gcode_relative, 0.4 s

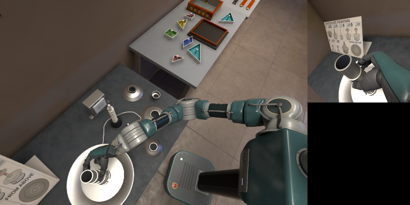R 576 210 281, -8 81 -58, 98 -4 -18, 40, tips 10 26 127, 24 78 127, 3 83 128, -10 40 67, -22 39 60. Base. Camera 418 161 898, 9 -46 -88, -93 -35 8

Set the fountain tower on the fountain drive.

G91 G1 X1.0 Y-0.4 Z-4.4 A0.0 B0.0 C0.0 S24.6
